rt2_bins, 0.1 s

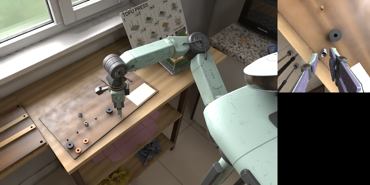R 533 314 67, 0 0 -100, 96 -29 0, 25. Base. Camera -40 484 864, 59 -27 -76, -41 -91 1

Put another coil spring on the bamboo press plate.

0 128 128 121 128 128 128 202 128 128 128
